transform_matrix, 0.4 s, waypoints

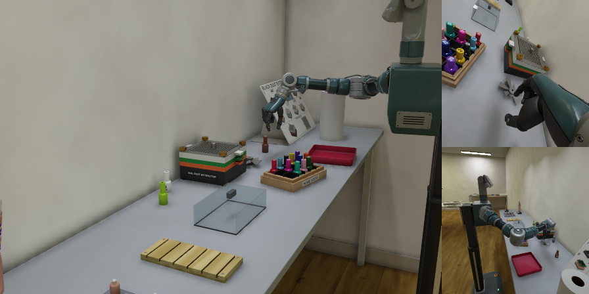R 580 -284 1045, -1 1 -100, 53 85 1, 27, tips 15 18 124, 15 76 125, 6 43 74, -10 40 66, -21 39 59. Base. Camera 124 1592 1488, 34 -90 -27, -94 -35 -2
matrix: -0.846 0.533 -0.005 0.580 0.533 0.846 0.015 -0.284 0.012 0.010 -1.000 1.045; gripper: 0.027; thumb: 0.015 0.018 0.124; index: 0.015 0.076 0.125; middle: 0.006 0.043 0.074; ring: -0.010 0.040 0.066; little: -0.021 0.039 0.059
base: 0.000 0.000 0.000

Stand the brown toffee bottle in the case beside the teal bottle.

matrix: -0.622 0.783 -0.002 0.647 0.783 0.622 0.003 -0.401 0.004 0.001 -1.000 1.033
